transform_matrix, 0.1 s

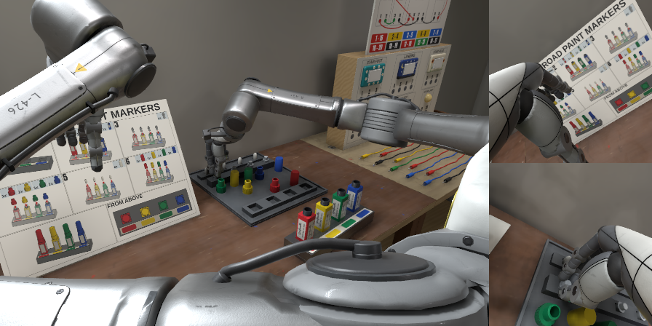R 813 -144 48, 1 0 -100, 98 -19 1, 7, tips 16 38 135, 26 59 136, 7 62 136, -11 43 72. L 635 228 274, 0 0 -100, -100 0 0, 104, tips 9 10 133, 25 -112 135, 7 -113 135, -11 -113 131. Base. Camera 41 371 530, 70 -56 -44, -61 -79 3
right matrix: 0.185 0.983 0.006 0.813 0.983 -0.186 0.002 -0.144 0.003 0.005 -1.000 0.048; gripper: 0.007; thumb: 0.016 0.038 0.135; index: 0.026 0.059 0.136; middle: 0.007 0.062 0.136; ring: -0.011 0.043 0.072
left matrix: 0.000 -1.000 -0.002 0.635 -1.000 0.000 0.000 0.228 0.000 0.002 -1.000 0.274; gripper: 0.104; thumb: 0.009 0.010 0.133; index: 0.025 -0.112 0.135; middle: 0.007 -0.113 0.135; ring: -0.011 -0.113 0.131
base: 0.000 0.000 0.000

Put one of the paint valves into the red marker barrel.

right matrix: 0.186 0.983 0.005 0.813 0.983 -0.186 0.002 -0.144 0.003 0.004 -1.000 0.047; gripper: 0.000; thumb: 0.017 0.043 0.134; index: 0.025 0.058 0.135; middle: 0.007 0.058 0.135; ring: -0.011 0.043 0.071
left matrix: 0.000 -1.000 -0.001 0.635 -1.000 0.000 0.000 0.228 0.000 0.001 -1.000 0.274
